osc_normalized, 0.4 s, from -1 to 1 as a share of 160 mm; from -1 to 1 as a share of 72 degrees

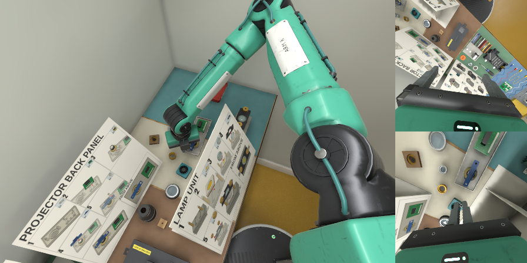R 346 -508 106, 0 0 -100, -99 -17 0, 8. L 551 -82 473, 0 0 -100, 0 100 0, 110. Base. Camera 286 -143 853, 1 -50 -86, -99 8 -6

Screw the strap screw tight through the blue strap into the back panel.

[-0.220, -0.494, -0.243, -0.003, -0.001, -0.119, 1.00, 0.000, 0.000, 0.000, 0.000, 0.000, 0.000, -1.00, 0.000, 0.000, 0.000]
